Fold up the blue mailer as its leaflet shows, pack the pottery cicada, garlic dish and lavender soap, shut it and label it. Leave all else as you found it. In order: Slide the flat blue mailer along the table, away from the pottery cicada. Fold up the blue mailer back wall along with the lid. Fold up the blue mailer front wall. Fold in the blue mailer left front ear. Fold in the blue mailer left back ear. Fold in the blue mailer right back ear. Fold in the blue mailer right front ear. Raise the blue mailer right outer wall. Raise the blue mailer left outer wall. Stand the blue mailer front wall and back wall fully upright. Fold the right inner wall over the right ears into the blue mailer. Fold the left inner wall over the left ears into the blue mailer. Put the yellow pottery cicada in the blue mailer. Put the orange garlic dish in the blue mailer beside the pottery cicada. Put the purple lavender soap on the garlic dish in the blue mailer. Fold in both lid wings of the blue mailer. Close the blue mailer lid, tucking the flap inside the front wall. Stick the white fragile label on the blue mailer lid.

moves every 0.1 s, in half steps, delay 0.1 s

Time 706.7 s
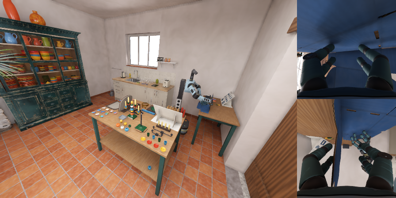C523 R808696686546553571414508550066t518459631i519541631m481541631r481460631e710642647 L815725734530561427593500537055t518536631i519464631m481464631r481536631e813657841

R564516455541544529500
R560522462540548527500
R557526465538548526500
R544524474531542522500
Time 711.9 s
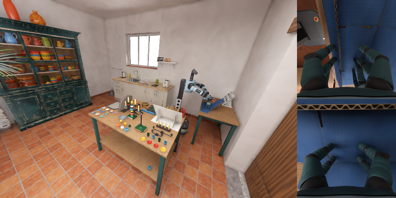C523 R816728706500600500553500585055t519464631i519536631m481535631r481464631e756643669 L816715739506599486584487448054t519537631i519467631m481468631r481536631e822645820

L488530567491502508500i500501500m500498500
L517548574494504534500m500497500
Rt500499499 L532554579494504546500i500499500
Ri500502500m500501500 L544548581493504544500i500497500
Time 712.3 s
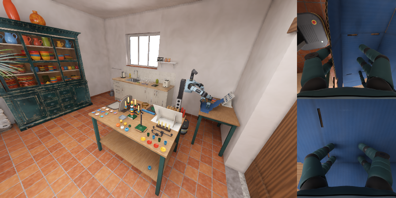C523 R816728706500600500553500585055t519464631i519536631m481538631r481464631e756643669 L811719749509598482584483448053t519537631i519468631m481466631r481536631e821646831

Ri500502500 L549536584494502534500i500496500e482482578
Rm500501500r500502500 L554520588496502520500
Rt500500501 L555508586
Rm500500501 L539502562
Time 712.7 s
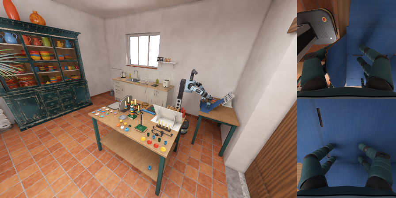C523 R816728706500600500553500585056t519463630i519536631m481537631r481464631e756643669 L819726764488597478585499447055t519537631i519465631m481464631r481536631e818643845

L521500534
Ri500502501
Rt500501500
Rm500499500
